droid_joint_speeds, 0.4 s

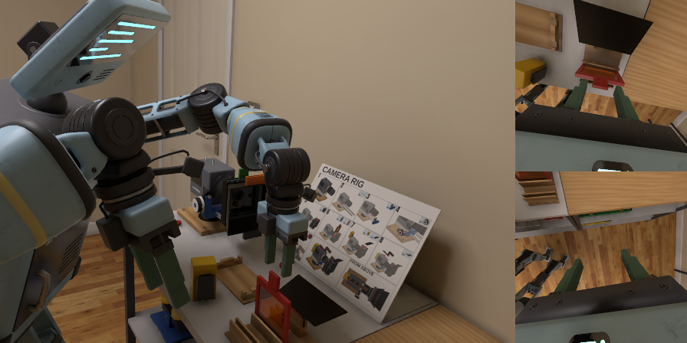R joints 119 73 -68 130 -84 102 16, 387 -328 1170, 34 0 -94, 62 -75 22, 70. L joints 129 0 -117 67 -60 76 94, 537 -18 1043, 0 0 -100, 58 -82 0, 48. Torso joints 468. Base. Camera 510 -798 1474, -3 96 -29, 100 5 6

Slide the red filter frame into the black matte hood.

[0.00, 0.00, 0.00, 0.00, 0.00, 0.00, 0.00, 0.37, -0.12, -0.01, -0.06, 0.02, -0.08, -0.12, 0.03, 0.56, 0.000, 0.000, 0.000, 0.000]
